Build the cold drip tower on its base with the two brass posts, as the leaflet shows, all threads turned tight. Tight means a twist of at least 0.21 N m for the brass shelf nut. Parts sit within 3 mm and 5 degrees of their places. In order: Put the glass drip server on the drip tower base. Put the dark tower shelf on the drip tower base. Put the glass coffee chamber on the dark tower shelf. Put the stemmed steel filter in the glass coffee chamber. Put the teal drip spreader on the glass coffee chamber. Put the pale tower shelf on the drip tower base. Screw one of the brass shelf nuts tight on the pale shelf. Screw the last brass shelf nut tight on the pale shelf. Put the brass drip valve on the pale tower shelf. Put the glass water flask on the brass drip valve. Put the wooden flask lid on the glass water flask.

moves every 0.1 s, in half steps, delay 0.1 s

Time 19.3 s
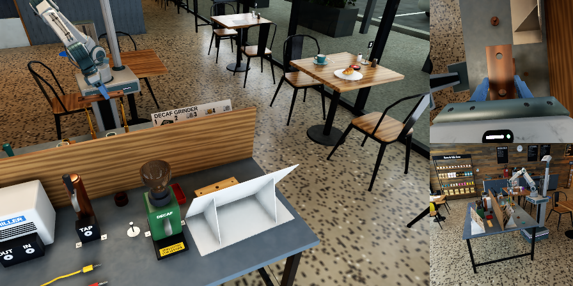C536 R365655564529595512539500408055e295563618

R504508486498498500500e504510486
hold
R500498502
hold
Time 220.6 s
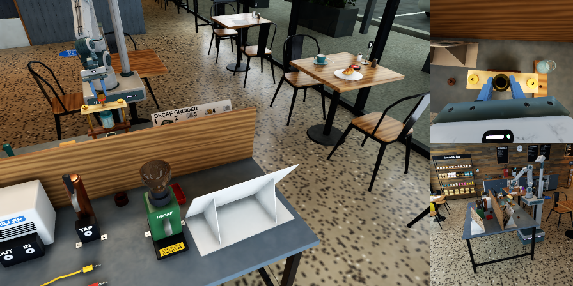C536 R361652557522590462414500448035e332543645

R500520500
R502530500
R500536500
R500526500
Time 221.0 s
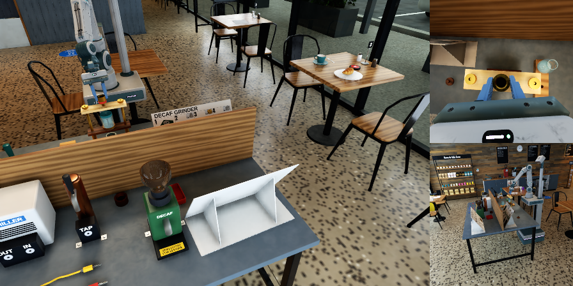C536 R361657557522590462414499448035e332543641

hold
hold
R500500500500500502517
hold
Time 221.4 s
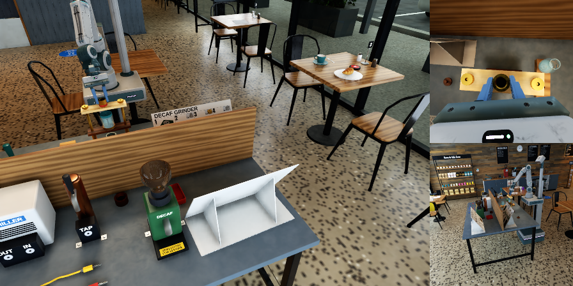C536 R361660557522590462414499448035e332544638

R500500500500500500500
hold
hold
hold
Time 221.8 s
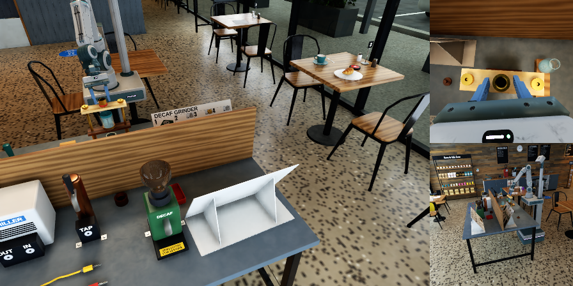C536 R361660557522590462415499448052e332544638

R500474500
R496448498
R480436494498502498500
R460444484496504498500
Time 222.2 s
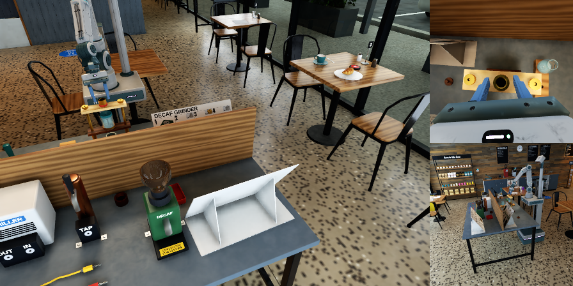C536 R361655557522590462415499448052e332543643

R434462468494504496500
R418480454494500496500
R422508438492502496500
R438532424490504494532
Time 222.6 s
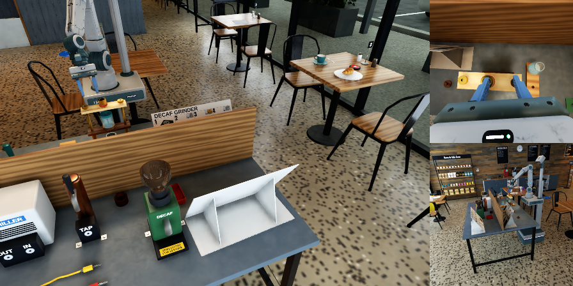C536 R349647551524588459414499450052e331543646

R460554418488508494500
R472564418488510496500
R474570424492510498500e466528394
R466570428496510498500
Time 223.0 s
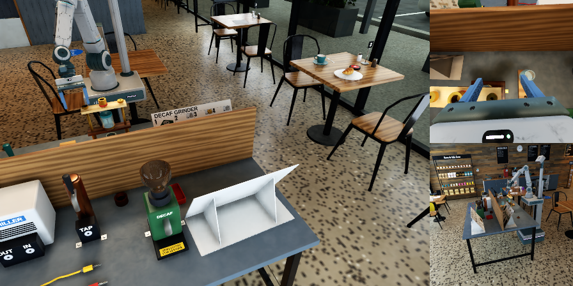C536 R340656535525584452412500453084e328546627

R450570436500510500500
R440568446504510502500
R432568454508508504500
R428568460510508506500
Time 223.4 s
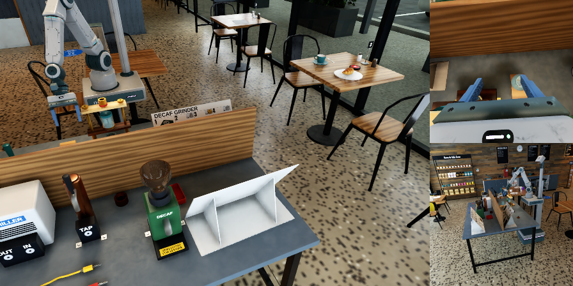C536 R330670522522584450409500459084e319553607

R432576466510510504500
R444582472508510504500
R462580482506510502500
R478570490504510502500
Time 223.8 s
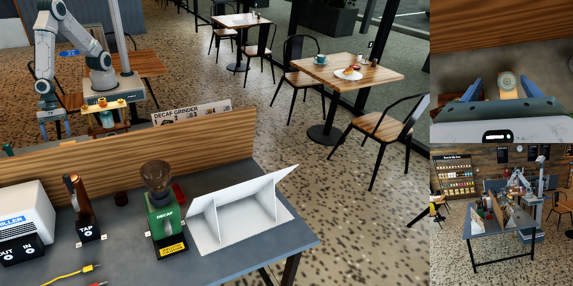C536 R317686515517588455406500465084e314563592

R492542498
hold
hold
hold
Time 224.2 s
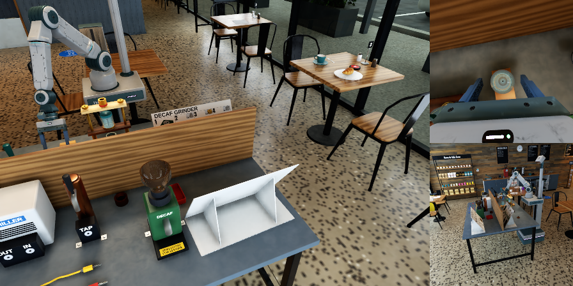C536 R314695513514589456405499469084e308569587

R500500500
hold
hold
hold
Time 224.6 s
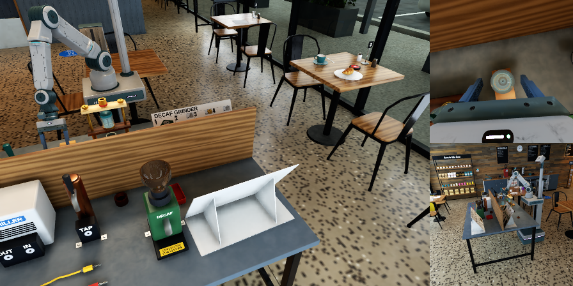C536 R314695514514589456405499469084e307569587

R500524500
R498546500
R496552500
R496540498
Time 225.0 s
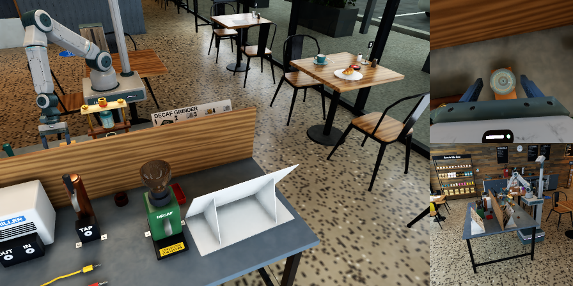C536 R314701513514589456405499469084e298574586

R502536498
R502534498498500500500
R500522500
hold
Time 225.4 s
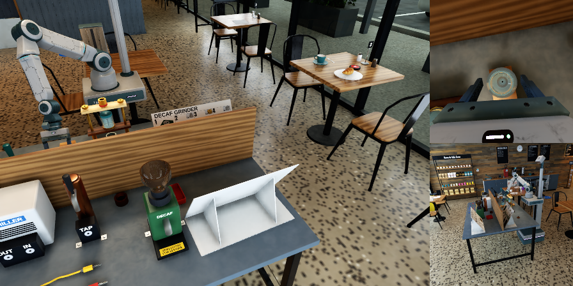C536 R314708513514588455405499469084e283585585

hold
R502500500500500500460
R500502500500500500460
R500500500500500500460
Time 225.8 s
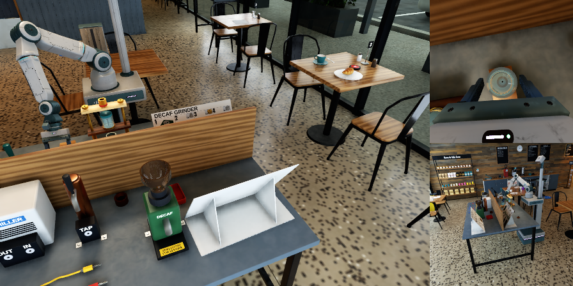C536 R314709513514588455405499469063e281587586

R500500500500500500460
R500500500500500500490
R500500500500500500490
R500500500500500500490
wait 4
R500482500
R500462502
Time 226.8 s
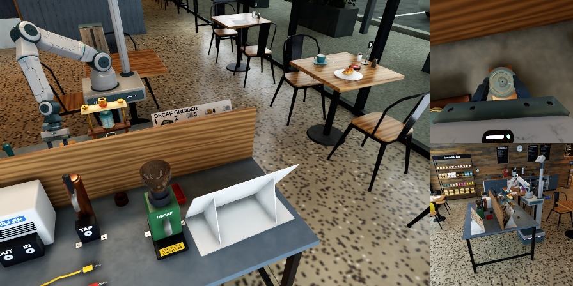C536 R314709513514588455405499469051e280587586

R500444502500498500500
R500434502500496500500e642412500
R502412498500496500500e668408512
R506390500500494500500
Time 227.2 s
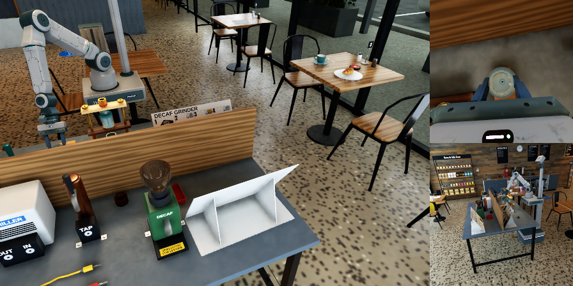C536 R314697513515588455406500467051e296574587

R504382510500494502500
R502382512500494502500
R506384514500492500500
R510386518500492500500
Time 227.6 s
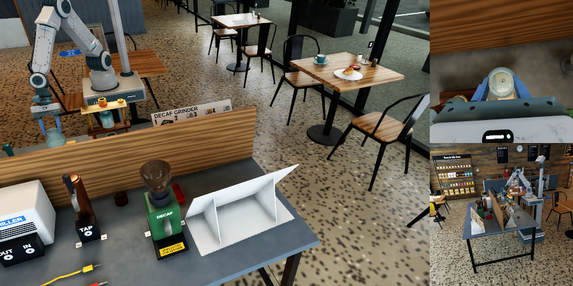C536 R315674515517588456407499464051e320559597

R512388526500492500500
R516392536500492500500
R522400550500492500500
R530412564500492500500
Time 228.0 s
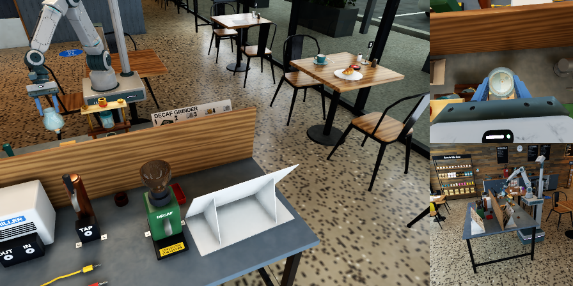C536 R318651521519588457409500458051e327550613

R538430580500494500500
R544448592500494500500
R550458598502494500500
R554460596502492500500
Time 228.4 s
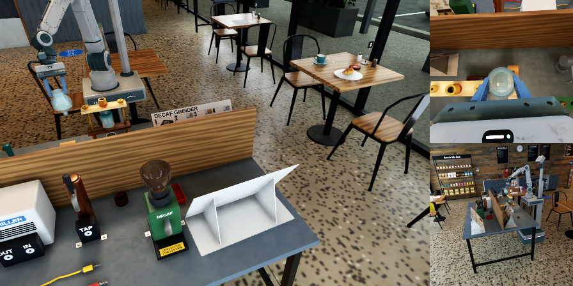C536 R325638538521588458411499455051e328544636

R560460592500492502500
R568462586500492502500
R580466578500494500500
R586472570500494500500
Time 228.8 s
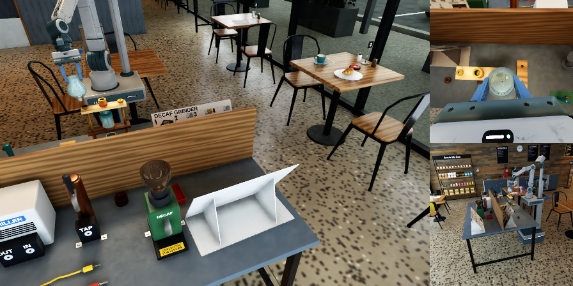C536 R338630557522588459413499450051e327544659

R582480560
R568490548
R542496528
hold
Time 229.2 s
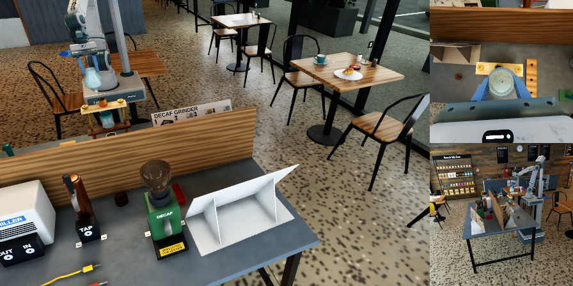C536 R353627568523588459414498449051e327547674

hold
hold
hold
R510502484
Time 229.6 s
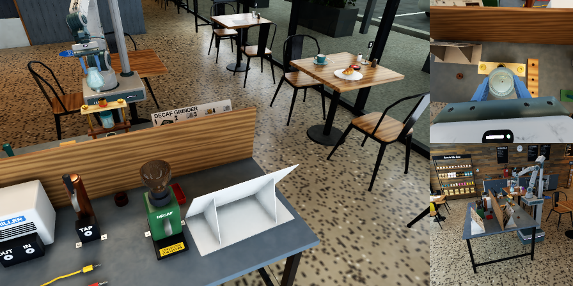C536 R354627569523588459414499449051e327547675

R518504468500500498500
R524506458
R524506458
R524504462
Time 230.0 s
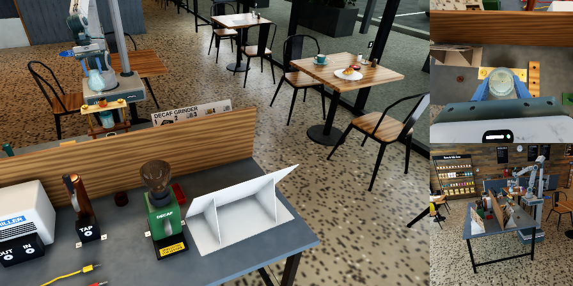C536 R357628562524588459414499449051e328545669

R522506466
R514508478
R504510490
R498514500
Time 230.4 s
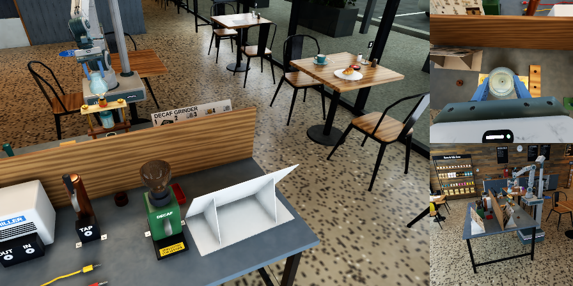C536 R361629557524588459414499449051e330544660

R498520502
R500526500
R502528500
R502520500
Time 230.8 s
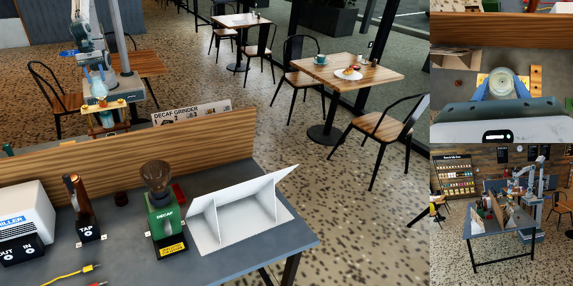C536 R361634557524588459414499448051e330544658

hold
hold
hold
R500502500502500500517
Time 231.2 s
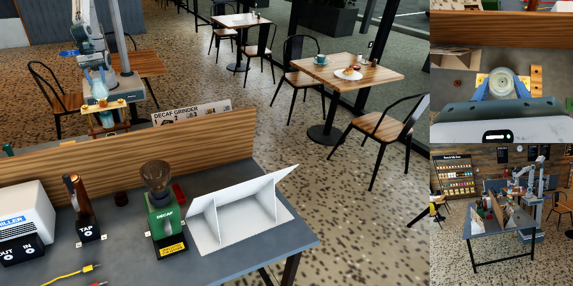C536 R361635557524588459414499448051e330544657

hold
hold
hold
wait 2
R500472500
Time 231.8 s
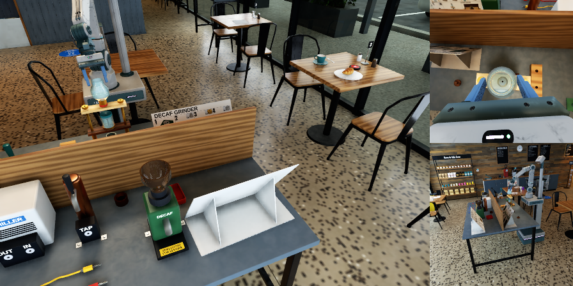C536 R361636557524588460414499448068e330544657

R502442502500498500500
R518424512498490498500
R538432524498484498500
R568456536498480498500
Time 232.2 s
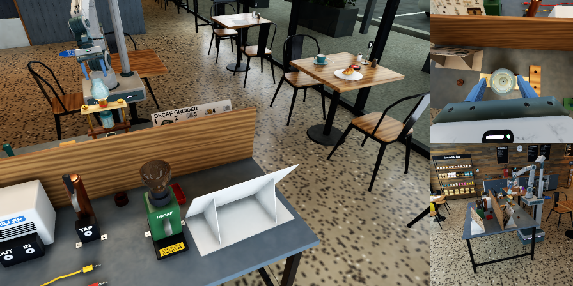C536 R362626558525588460416499446068e330544661

R592486542498480498500
R604518542496480498500
R602540538496482496484
R594560534496484496500
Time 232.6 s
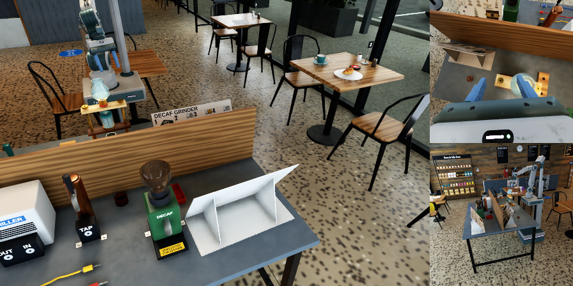C536 R379622565531587462424499435068e329545665

R586572528496484494500
R580582522496484494500
R576588520496486494500
R570592518494486494500
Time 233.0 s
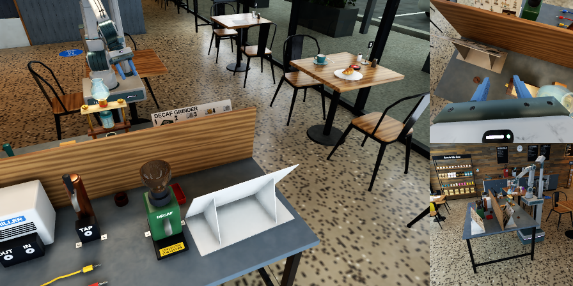C536 R397636572538585463432499427052e331544657

R568594516494486494500
R564596516496488496500
R564596518498490496500
R564596522
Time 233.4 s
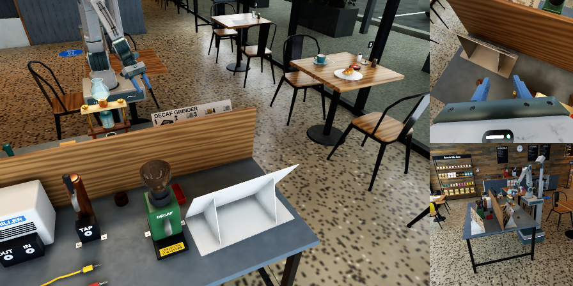C536 R411655575545582465439499421052e339544638

R562596526498496498500
R560596532500498500500
R556594536502502502500
R554592542502506504500
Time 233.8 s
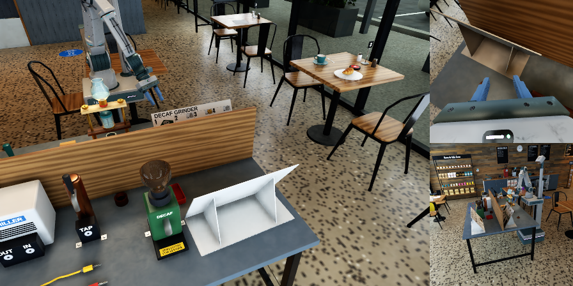C536 R424674581547581466442500419052e354551619

R552592548504510506500
R548592552506514508500
R542590554508518510500
R538592554508518510500
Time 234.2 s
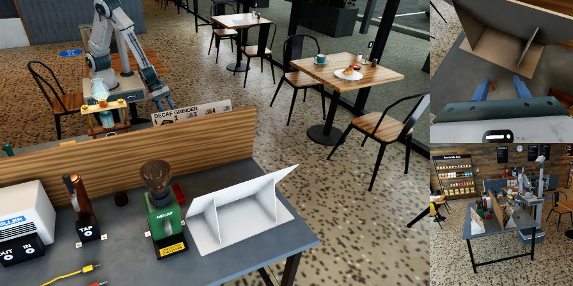C536 R435693590542584466437500422052e375563612

R536594548508514508500
R524592534506510506500
R514578520
R506546510502502500500
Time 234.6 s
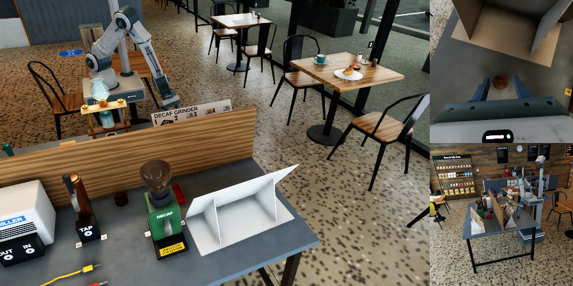C536 R442712600533588466429499430052e393578611

R502516504
hold
R498500502500500500500
R500500500
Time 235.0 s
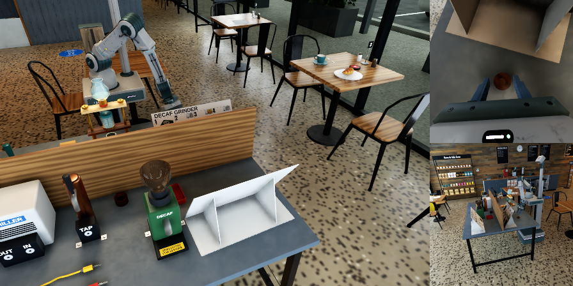C536 R442718601532589466428500430052e397583609

hold
hold
R500520500
R500542498
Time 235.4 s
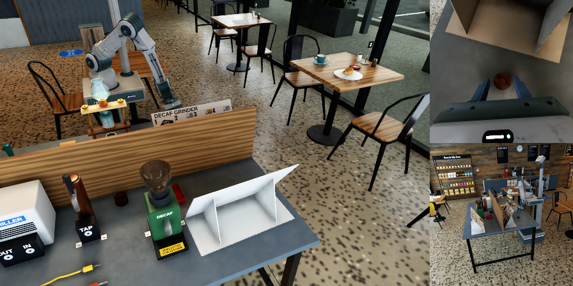C536 R442718601532588466428500430052e397583609

R500550498
R500544498
R498538500
R500536500
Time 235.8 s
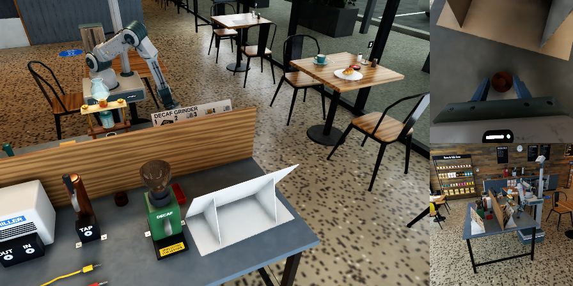C536 R442728601532589466428500430052e400592605

R500522500
R500510500
hold
R500500500500500500460
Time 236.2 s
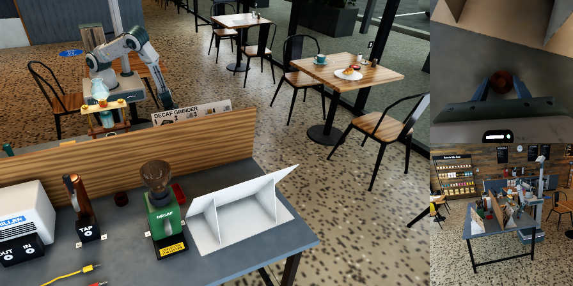C536 R443732601532589466428500430052e402596603

R500498500500500500460
R500498500500500500460
R498500500500500500481
hold
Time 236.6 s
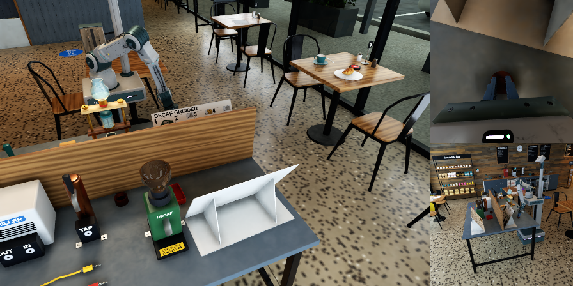C536 R443732601532589466428500430018e402596603

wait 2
R494480496500504500500e496478514
R486456492500506500500
R468432480500502500500
R448424466500494500500
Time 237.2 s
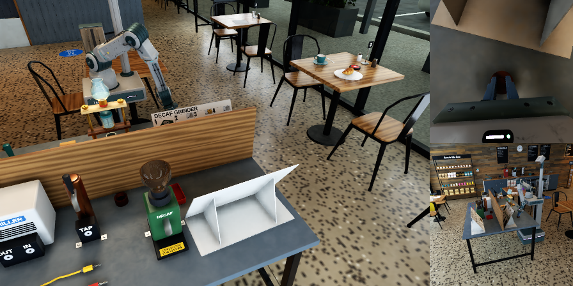C536 R441728600532588466427500432018e401592605

R436418456500488500500
R430418458500484502500
R432416460500484502500
R434416462500484500500
